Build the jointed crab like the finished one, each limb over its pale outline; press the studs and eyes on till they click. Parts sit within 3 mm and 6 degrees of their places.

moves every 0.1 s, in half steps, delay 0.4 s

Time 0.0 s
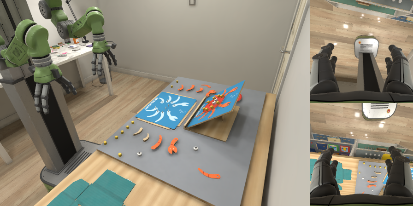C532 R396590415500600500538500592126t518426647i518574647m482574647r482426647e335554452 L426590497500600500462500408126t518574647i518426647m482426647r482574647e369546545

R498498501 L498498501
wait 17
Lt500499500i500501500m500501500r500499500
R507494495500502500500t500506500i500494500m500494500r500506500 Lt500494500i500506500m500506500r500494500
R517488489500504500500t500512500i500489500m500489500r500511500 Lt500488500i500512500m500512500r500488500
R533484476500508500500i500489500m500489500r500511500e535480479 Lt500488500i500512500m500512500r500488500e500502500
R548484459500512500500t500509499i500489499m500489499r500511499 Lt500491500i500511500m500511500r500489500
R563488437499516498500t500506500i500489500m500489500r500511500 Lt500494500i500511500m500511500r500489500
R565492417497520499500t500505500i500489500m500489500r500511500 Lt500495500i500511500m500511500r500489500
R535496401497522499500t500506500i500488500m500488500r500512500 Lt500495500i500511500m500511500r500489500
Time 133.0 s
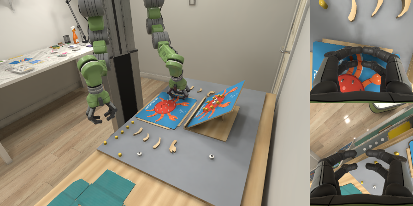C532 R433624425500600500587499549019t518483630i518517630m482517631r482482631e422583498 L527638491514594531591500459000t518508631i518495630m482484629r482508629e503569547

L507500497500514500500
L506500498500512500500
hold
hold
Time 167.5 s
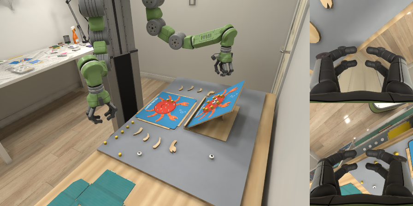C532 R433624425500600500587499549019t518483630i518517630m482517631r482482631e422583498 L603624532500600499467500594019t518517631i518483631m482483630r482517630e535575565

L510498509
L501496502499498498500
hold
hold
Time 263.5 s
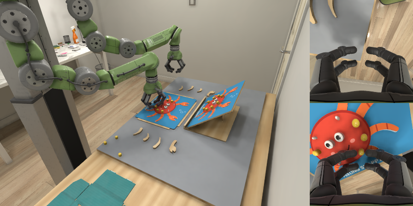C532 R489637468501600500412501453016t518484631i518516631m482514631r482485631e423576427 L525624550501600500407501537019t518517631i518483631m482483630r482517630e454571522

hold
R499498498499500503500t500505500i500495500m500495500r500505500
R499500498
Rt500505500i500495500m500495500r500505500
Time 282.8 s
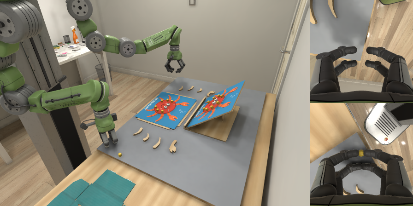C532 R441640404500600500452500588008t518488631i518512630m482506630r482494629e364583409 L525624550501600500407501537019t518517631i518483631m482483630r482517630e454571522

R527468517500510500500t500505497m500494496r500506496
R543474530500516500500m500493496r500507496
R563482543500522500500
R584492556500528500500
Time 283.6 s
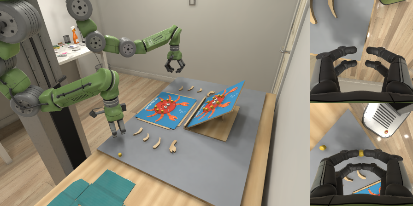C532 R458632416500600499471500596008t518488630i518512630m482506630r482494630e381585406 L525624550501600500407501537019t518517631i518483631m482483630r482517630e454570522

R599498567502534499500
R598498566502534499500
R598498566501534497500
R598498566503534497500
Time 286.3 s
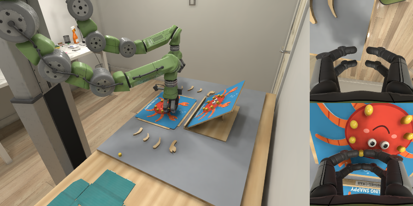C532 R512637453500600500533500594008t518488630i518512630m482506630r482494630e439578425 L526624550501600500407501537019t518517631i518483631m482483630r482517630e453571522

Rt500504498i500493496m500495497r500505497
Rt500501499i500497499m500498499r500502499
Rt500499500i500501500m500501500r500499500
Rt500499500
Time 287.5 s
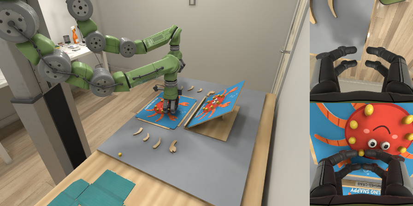C532 R512637453500600500533500594016t518484631i518516631m482510630r482490630e439578426 L526624550501600500407501537019t518517631i518483631m482483630r482517630e453571522

R501480497
R499484498
hold
hold
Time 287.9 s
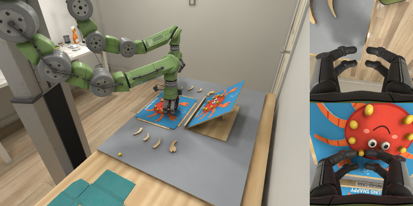C532 R512637453500600500533500594016t518484631i518516631m482514631r482486631e439578426 L526624550501600500407501537019t518517631i518483631m482483630r482517630e453571522

hold
R499498498t500505500i500495500m500495500r500505500
hold
Rt500505500i500495500m500495500r500505500
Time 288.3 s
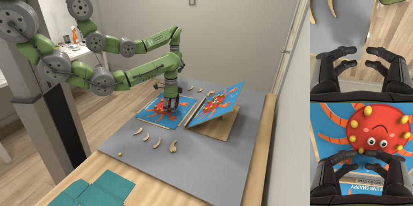C532 R512634453500600500533500594015t518484631i518515631m482516631r482485631e440577426 L526624550501600500407501537019t518517631i518483631m482483630r482517630e453571522

R497500499501500502500t500504500i500495500m500495500r500505500
R497502499t500503500i500495500m500495500r500505500
R499504498t500503500i500495500m500495500r500505500
R497510497t500504500i500495500m500495500r500505500
R497516497t500502500i500499500m500499500r500501500
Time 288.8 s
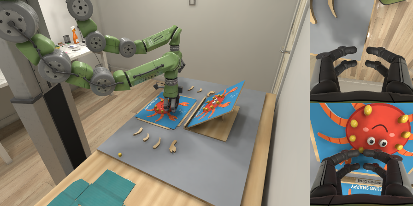C532 R512634453500600500533500594004t518490631i518510631m482510631r482490631e440577426 L525624550501600500407501537019t518517631i518483631m482483630r482517630e453571522

R495528498t500501499i500496498m500496497r500504497
R495538498t500503498i500493496m500492495r500508495
R495536498t500505498i500491496m500490493r500510493
Rt500505500
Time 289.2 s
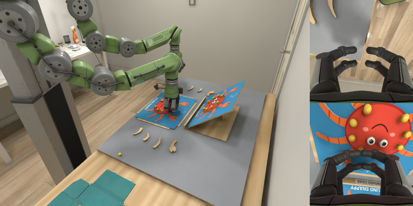C532 R513635453500600501533500594000t518494630i518506630m482507632r482493632e441577426 L525624550501600500407501537019t518517631i518483631m482483630r482517630e453571522

R494532496m500491495r500509495
Ri500491499
R493526494i500492499
R493508494t500502503i500497501m500496497r500504497
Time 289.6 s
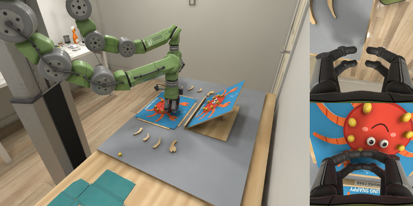C532 R513637454499600501533499594000t518493626i518505627m482506630r482494630e442576426 L525624550501600500407501537019t518517631i518483631m482483630r482517630e454570522

R494488496t500495504i500505503m500505499r500495499
R495484498t500490503i500511503m500511500r500489500
R494482496t500490503i500512502m500511501r500489501
R487484488498504496500t500494501
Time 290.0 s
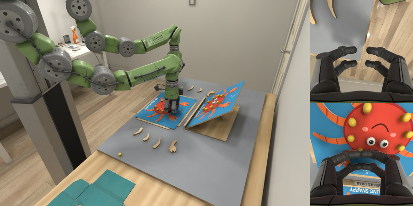C532 R513636454499600501533499594000t518493627i518505628m482506630r482494630e442576426 L525624550501600500407501537019t518517631i518483631m482483630r482517630e454571522

R478486479498508496500
R468490464498514494500
R458496444497522493500
R440498421494532492500
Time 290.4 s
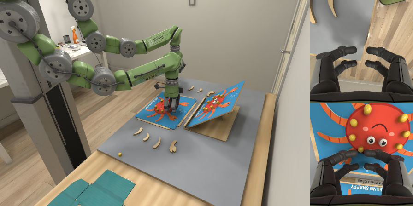C532 R512633452500600500534500594017t519483631i518516631m482516630r482484630e440577425 L526624550501600500407501537019t518517631i518483631m482483630r482517630e453571522

R426498403494538490500
R419498397491540489500
R417498398490540491500
R419498397488540492500
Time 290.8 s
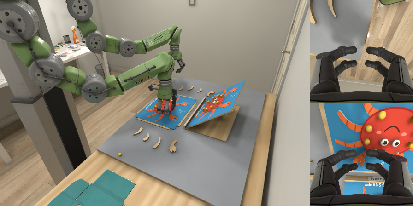C532 R503632441505600498549500587019t519483631i518518631m482517631r482483631e428584419 L526624550501600499407501537019t518517631i518483631m482483630r482517630e453571522

R419498397488542492500
R419500397488542492500
R421500396486542493500e416498485
R420500394485542495500
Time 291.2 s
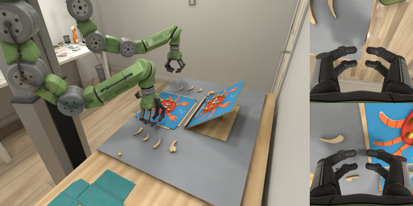C532 R486631419511599489572499570019t519483631i518518631m482517631r482483631e406591410 L525624550501600499407501537019t518517631i518483631m482483630r482517630e454571522

R421500398485540495500
R430504414488534496500
R444506432488528498500
R463508452491520499500
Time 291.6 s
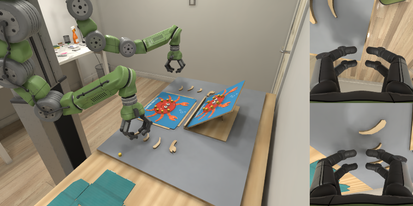C532 R467631394511596476591500541019t519483631i518518631m482517631r482483631e388591407 L525624550501600500407501537019t518517631i518483631m482483630r482517630e454570522

R478510472494512500500
R490508487
R496506495
hold
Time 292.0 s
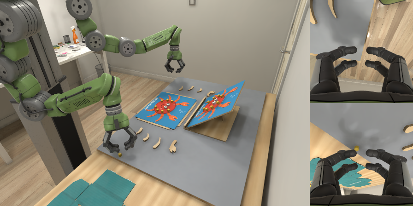C532 R457632382508594468597500525019t519483631i518518631m482517631r482483631e377591408 L525624550501600500407501537019t518517631i518483631m482483630r482517630e454570522

hold
hold
R499500498
hold
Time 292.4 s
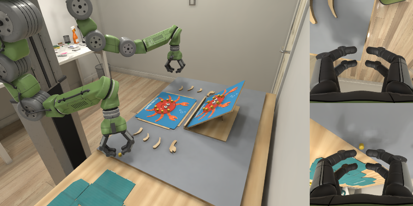C532 R456633380507594467597500523019t519483631i518518631m482517631r482483631e377591409 L525624550501600500407501537019t518517631i518483631m482483630r482517630e454570522

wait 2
R499510498
R501520497501500497500
R499522498
R497518499
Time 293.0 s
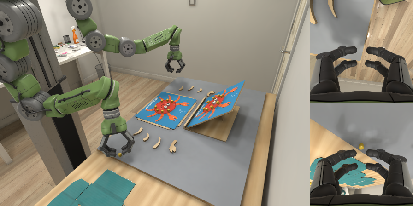C532 R457633380507594467597500523019t519483631i518518631m482517631r482483631e377591409 L525624550501600500407501537019t518517631i518483631m482483630r482517630e454570522

R497512499
R499508498
hold
R498500501
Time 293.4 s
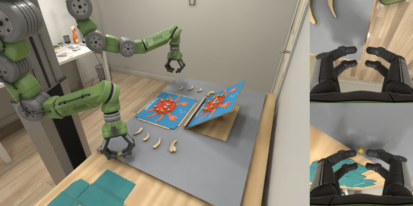C532 R457638380508594467597500523019t519483631i518518631m482517631r482483631e376592409 L525624550501600500407501537019t518517631i518483631m482483630r482517630e454570522

hold
hold
Rt500504500i500497500m500497500r500503500
Rt500507500i500495500m500495500r500505500
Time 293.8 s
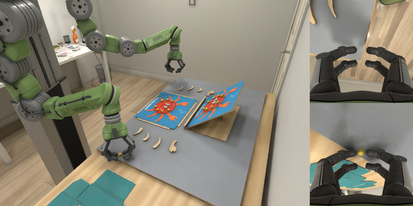C532 R457638380508594467597500523019t519483631i518518631m482517631r482483631e376592409 L525624550501600500407501537019t518517631i518483631m482483630r482517630e454570522

Ri500495500m500495500r500505500
Ri500495500m500495500r500505500
Rt500498500i500500499m500495500r500505500
Rm500495500r500505500
Rm500495500r500505500
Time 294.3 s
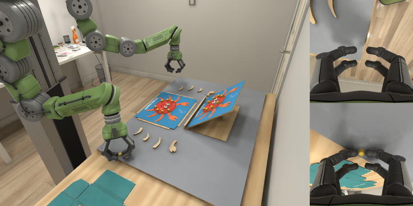C532 R457638380508594467597499523010t519488631i518514631m482514631r482487631e376592409 L525624550501600500407501537019t518517631i518483631m482483630r482517630e454570522

Rm500495500r500505500
Rt500502499i500497500m500498499r500502499
Rt500505498i500494498m500495497r500505497
Rt500506500i500496501m500497500r500503500
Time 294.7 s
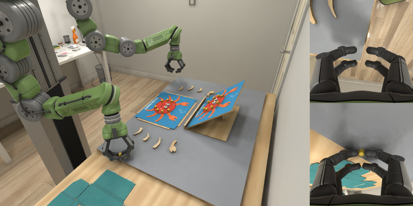C532 R457638380508594467597499523012t519486631i518514630m482508631r482492631e376592409 L525624550501600500407501537019t518517631i518483631m482483630r482517630e454570522

Rt500501500i500499500m500498499r500502499
Rt500502498i500496497m500495497r500505497
Rt500503497i500492495m500492495r500508495
R499498498t500504497m500492495r500508495
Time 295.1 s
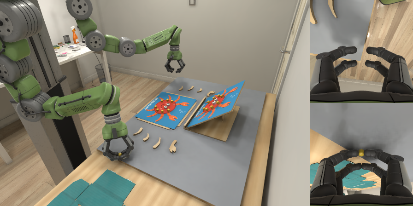C532 R457638380508594467597499523008t519489631i518513630m482506631r482494631e376592409 L525624550501600500407501537019t518517631i518483631m482483630r482517630e454570522

R499492498t500505497m500491495r500509495
R498484501
R504474509500498500500
R512468519500494500500t500505498i500492496
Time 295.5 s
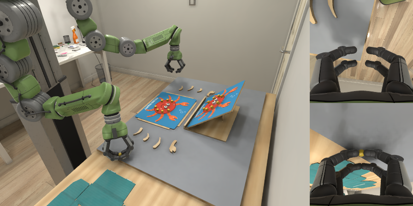C532 R457638380508594467597499523007t519489630i518512630m482506630r482494630e376592409 L525624550501600500407501537019t518517631i518483631m482483630r482517630e454570522

R526470537500490500500
R540478555500488500500
R558486578500482500500
R569494595501478502500
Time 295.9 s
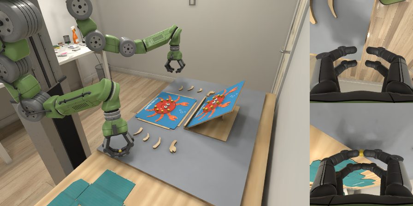C532 R459633383509594467597499526007t519489630i518512630m482506630r482494630e377591408 L525624550501600500407501537019t518517631i518483631m482483630r482517630e454570522

R574498601501476502500
R575500603502476499500
R575500603502476499500
R575498603502476499500
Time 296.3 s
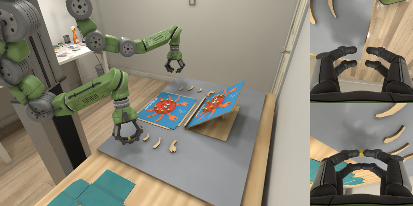C532 R470630398512594468593500537007t519489630i518512630m482506630r482494630e389592407 L525624550501600500407501537019t518517631i518483631m482483630r482517630e454570522

R575498603502476499500
R575498603504474498500
R577498603504474498500
R576498601502476499500
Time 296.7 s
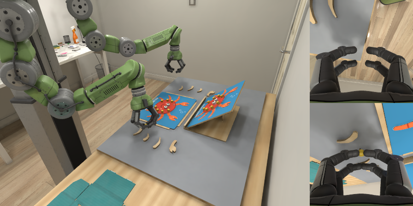C532 R489630423518594470584501554007t519489630i518512630m482506630r482494630e406591413 L525624550501600500407501537019t518517631i518483631m482483630r482517630e453570522

R575500603501476497500
R573500600503476497500
R563500585504478498500
R549502566504482498500
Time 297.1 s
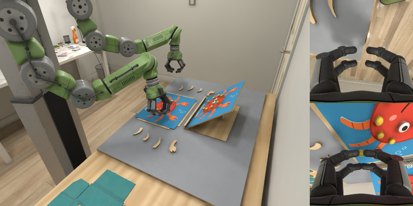C532 R506630446522594474573502568007t519489630i518512630m482506630r482494630e423586424 L526624550501600500407501537019t518517631i518483631m482483630r482517630e453570522

R533504543504488498500
R518504523504494498500
R507506508502496499500
R503506501
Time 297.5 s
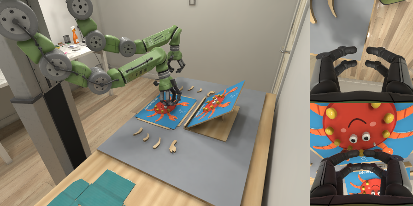C532 R517631462526594477563501577007t519489630i518512630m482506630r482494630e436577435 L526624550501600500407501537019t518517631i518483631m482483630r482517630e453570522

hold
R499500498
hold
hold
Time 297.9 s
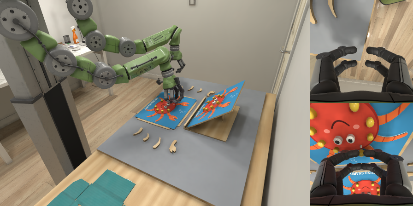C532 R520632466527594479561500579007t519489630i518512630m482506630r482494630e438575437 L525624550501600500407501537019t518517631i518483631m482483630r482517630e453570522

R497498497
hold
hold
hold
R495504498
